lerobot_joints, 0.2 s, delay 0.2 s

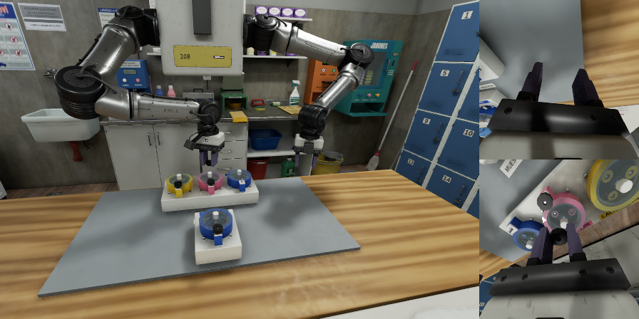R joints 62 17 -107 117 55 -81 -47, 293 -3 172, 0 0 -100, -45 -89 0, 25. L joints 54 71 -99 121 54 -61 36, 316 348 150, 0 0 -100, 42 91 0, 50. Torso joints 573. Base. Camera 1000 -37 504, -89 18 -42, 19 98 2
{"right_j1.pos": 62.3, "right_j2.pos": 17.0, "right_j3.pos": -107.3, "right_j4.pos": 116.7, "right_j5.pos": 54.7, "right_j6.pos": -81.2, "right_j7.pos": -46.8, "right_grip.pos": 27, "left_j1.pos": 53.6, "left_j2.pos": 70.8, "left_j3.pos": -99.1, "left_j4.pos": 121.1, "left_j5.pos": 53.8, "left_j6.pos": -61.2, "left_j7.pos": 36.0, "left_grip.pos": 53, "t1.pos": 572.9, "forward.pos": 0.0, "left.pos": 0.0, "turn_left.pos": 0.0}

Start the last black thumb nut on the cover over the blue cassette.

{"right_j1.pos": 63.6, "right_j2.pos": 3.3, "right_j3.pos": -105.4, "right_j4.pos": 100.4, "right_j5.pos": 60.8, "right_j6.pos": -79.5, "right_j7.pos": -56.8, "right_grip.pos": 1, "left_j1.pos": 53.6, "left_j2.pos": 70.7, "left_j3.pos": -99.2, "left_j4.pos": 121.0, "left_j5.pos": 53.8, "left_j6.pos": -61.1, "left_j7.pos": 36.0, "left_grip.pos": 53, "t1.pos": 573.5, "forward.pos": 0.0, "left.pos": 0.1, "turn_left.pos": 0.0}
